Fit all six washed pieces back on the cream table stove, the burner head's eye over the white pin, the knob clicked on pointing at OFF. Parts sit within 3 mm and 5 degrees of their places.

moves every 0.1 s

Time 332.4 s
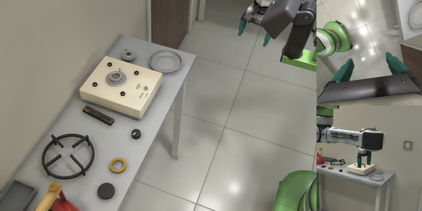C550 R590724519496600499417497556094e673666537

hold
B503500500
B510500500
B519500500
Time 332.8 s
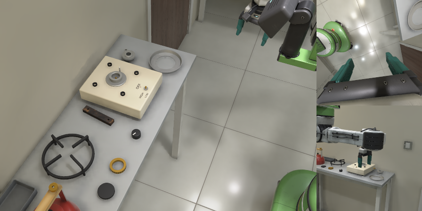C550 R587724520496600499417497556094e671666538

B526500500
B531501500
B532501500
B530500500
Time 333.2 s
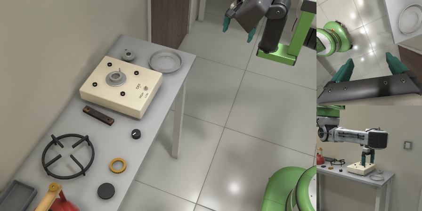C550 R574725525496600499417497555094e659666542

B526500500
B519500500
B510500500
hold
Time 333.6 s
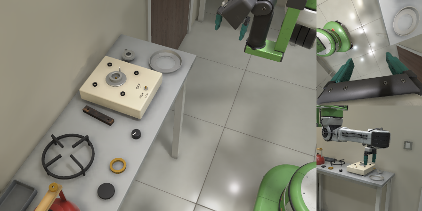C550 R568724528496600499417497556094e652666546

hold
hold
hold
hold
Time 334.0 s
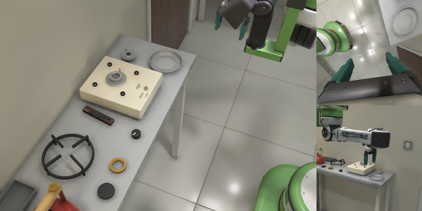C550 R568724528496600499417497556094e651666546

R497501502499504500460
R493503504497509501460
R490504506495513501460
R489505507494515501500
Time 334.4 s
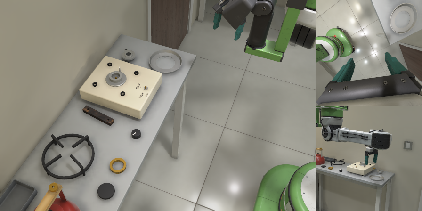C550 R565726530495600495426500567084e650668546

R487506508494516502460
R487506508495516502460
R487505508495516502460
R487505507495516503460
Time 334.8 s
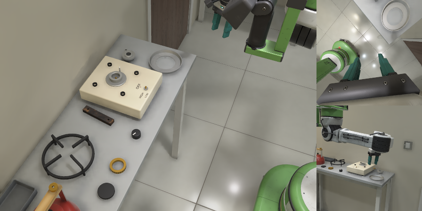C550 R560728533490599488444504583048e648672547

R486505508495516504463
R486505508495516504500
R486505508495516504500
R486505509495516504500
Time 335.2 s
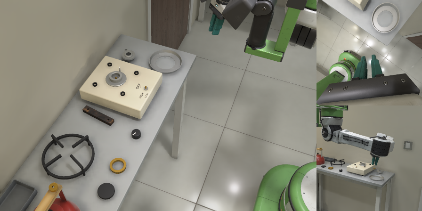C550 R554731537481597484464508593016e648677547

R487506509496516504500
R486506509496516504500
R486506509496516505500
R486506509496515505500
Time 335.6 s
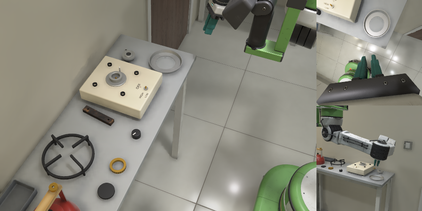C550 R548733541471594484487513598016e647683546

R486506509497515505500
R486506509497516505500
R486506509497516506500
R486506510498516506500e502519494
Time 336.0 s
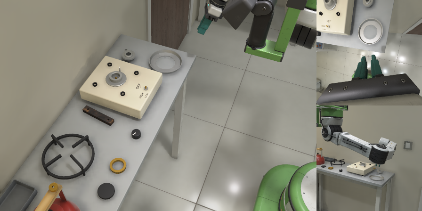C550 R542736545460591487508517598016e647688545

R486506511498516506500e500517495
R486507511498516506500
R486507511499515506500
R486507511499515507500
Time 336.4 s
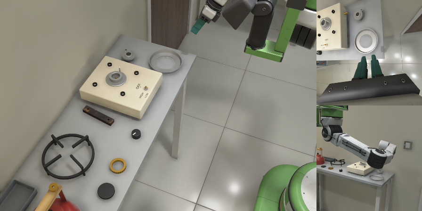C550 R536739550450587495529521593016e647695543

R486508511499516507500
R487509511500516506500
R486510511500516506500
R486511511500516507500
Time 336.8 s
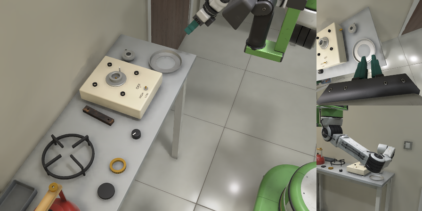C550 R530743555443582507548526584016e645701541

R486512512501515507500
R487513512501515507500
R487514511501515506500
R488515511501515506500
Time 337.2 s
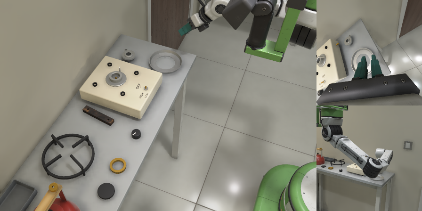C550 R524749560438576521562531572016e643710537

R491513508501511505500
R495512505501507503500
R498510502
R499508501
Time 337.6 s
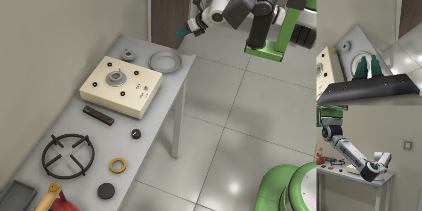C550 R522754561437573527567533566016e641717534

hold
R501501500
hold
hold
hold
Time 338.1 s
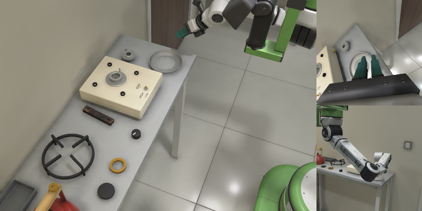C550 R522755562437573528567533567016e641717534

R498513498
R497527496
R496537494
R496538494
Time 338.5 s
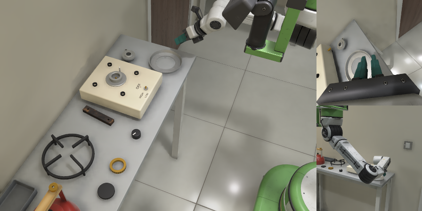C550 R521765560437573527567533567016e640722531

R495532494
R496522495500501500484
R497513497
R499506498
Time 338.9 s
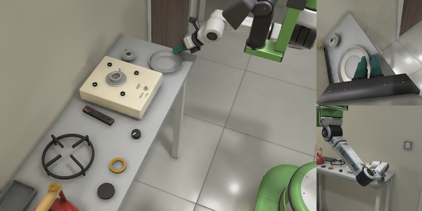C550 R519775558438573528568533566016e637727527

hold
R500500500
hold
hold
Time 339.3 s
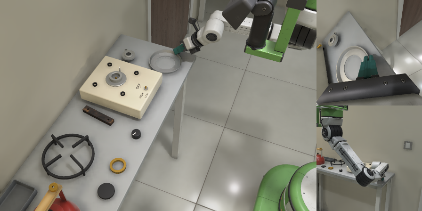C550 R519776558438573528568533566002e637727527

hold
hold
R498487498500499500500
R494474496
R489463493500497500500
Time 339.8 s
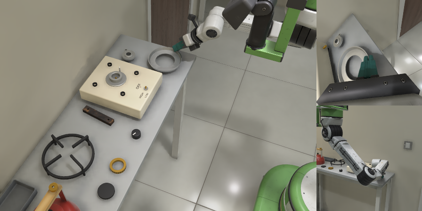C550 R517769557438573527567532567002e637726529

R484458489500496500500
R479454486500496501500
R475453483499495501500
R472455481499494501500
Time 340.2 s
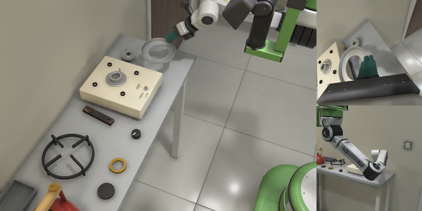C550 R508750551435573522562533571002e629720536

R468459479499493501500
R463466476499493501500e463481519
R459475472499492501500
R456485470499491501500
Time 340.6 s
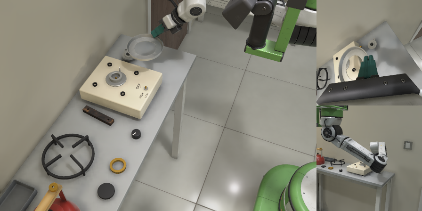C550 R491737540433573514553534577002e613712544

R454494469499490501500
R453499468499490502500
R453502468499490502500
R455506469499490501500
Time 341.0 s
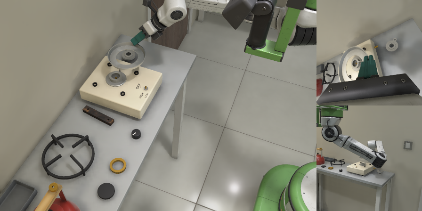C550 R471737526431572503541536584002e594710545

R459509472499491501500
R470512480499494501500
R483513488500497501500
R493510495500498501500
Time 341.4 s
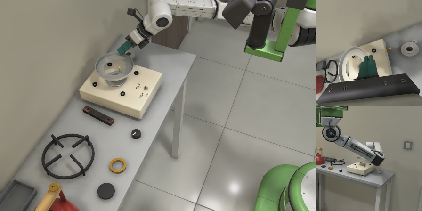C550 R460742519431572497534537587002e581710541

R498507499
hold
R501501500
R501500500
hold
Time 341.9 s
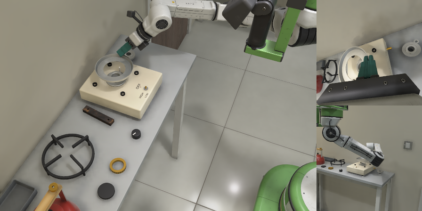C550 R460744519430572496533537587002e581711541

hold
hold
R500511501498500500500
R500523502
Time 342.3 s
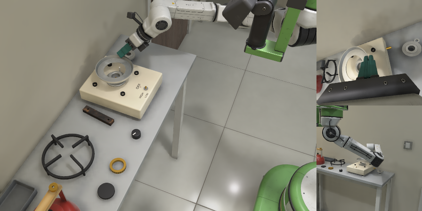C550 R460747519431572495533538586002e581712540

R501529502
R501527500
R501521500
R500514500
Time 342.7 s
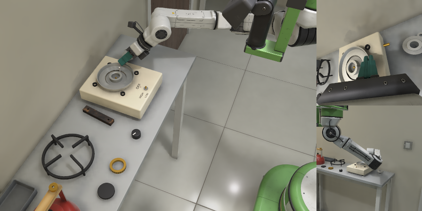C550 R460757519430572495533538586002e583717537

hold
R500502499
R500501499499500500500
hold
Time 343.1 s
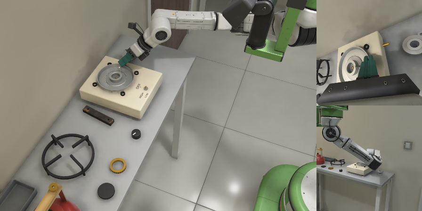C550 R460758520430571495533539586002e583718537

hold
R501500499
R501500498500500500510
R501500498500500500508
R500500499
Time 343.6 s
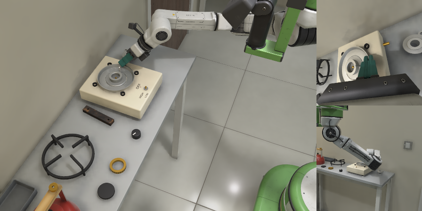C550 R460758519430571495533539586002e583718537

hold
hold
hold
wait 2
R502491506501501500500
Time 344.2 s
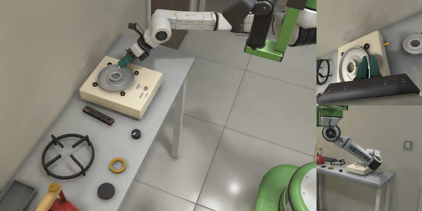C550 R460758519430571495533539586010e583718537

R503483513503501499500
R504484520506503498500
R503491524508504497500
R504498529510505496500
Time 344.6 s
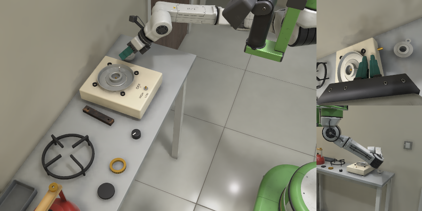C550 R462753527432573503537531587010e583714540

R504503533512506496540
R504507533512506495540
R505509533512506495540
R505512533511506495540
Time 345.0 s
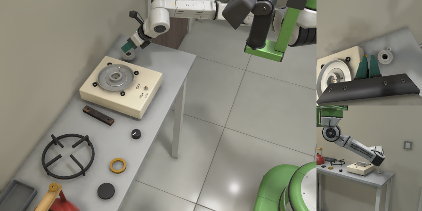C550 R463756541438576521546513588010e582710542

R505514531511506495540e494493502
R504516523508504496540
R503516514505502498540
R501513506502501499540
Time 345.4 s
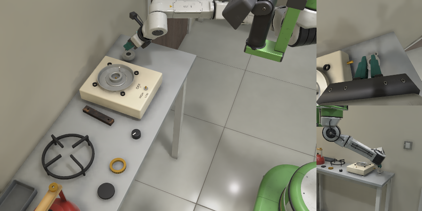C550 R465762551444576534552501586018e580709542

R500508501501501499540
R500504500500500500540
R500501499500500500540
hold
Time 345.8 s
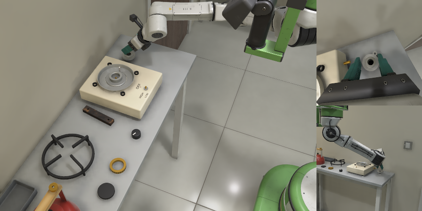C550 R465765551444576534552500585054e580710541

hold
hold
hold
hold
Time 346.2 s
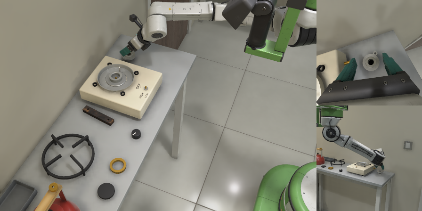C550 R465765551445576535552500585076e580710541

R498507502
R496515503
R496520503
R498519502
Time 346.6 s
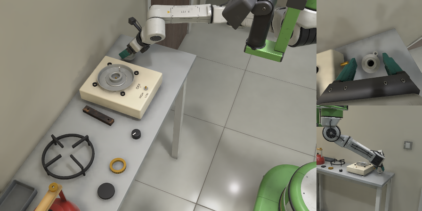C550 R463770552445576534552500585076e578711540

R499517501
R499513500500500500460
R500507500500500500460
R501504500500500500460
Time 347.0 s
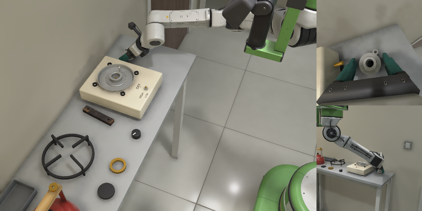C550 R463776552445576534552500585076e577714538

hold
R500500500500500500460
R500499500500500501460
R500499500500500501490
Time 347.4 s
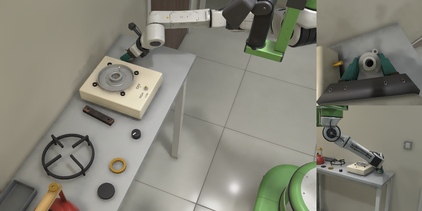C550 R463776552444576534552500585058e577714538

R500500500500500500490
R500500500500500500490
hold
hold
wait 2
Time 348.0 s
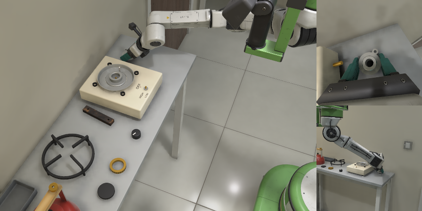C550 R463776552444575534552500585058e577714538

R500487499
R500474499
R500466500
R500465497500501500500
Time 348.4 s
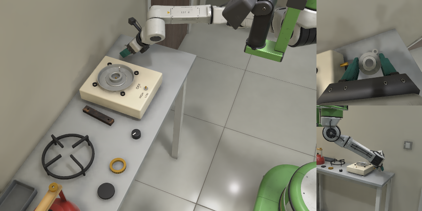C550 R463767552444575534552500585058e578711540

R498466487500507500500
R495468475500512499500
R493473467500516499500e471490493
R494477464500518500500e466489490
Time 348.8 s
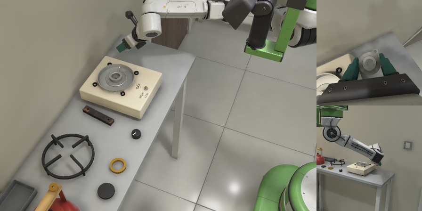C550 R462754543450576542565500576058e572707540

R494480462500519500500e460479489
R494482461501519500500e455468488
R493483461501518500500e453464484
R494486461500518500500e454468478
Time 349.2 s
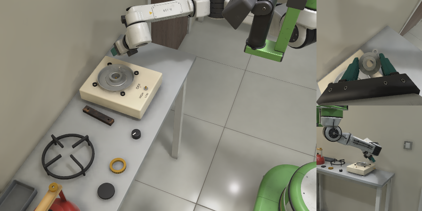C550 R459747527463575554583500556058e554695535

R494488461500518499500e455471472
R495490461500518499500e456473467
R495494463500518500500e461477465
R495499466500516500500e468483465
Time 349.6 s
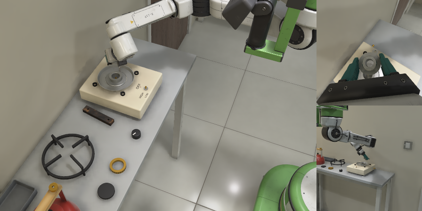C550 R457743511479575562595500532058e536684522

R497504475500511500500e477490472
R498507485500507500500e487495482
R499507495e494499491
R499506498e498497497
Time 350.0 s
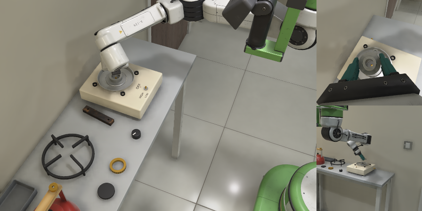C550 R455745504487575564598500521058e529681513

Re498494499
R500501500
hold
hold
hold
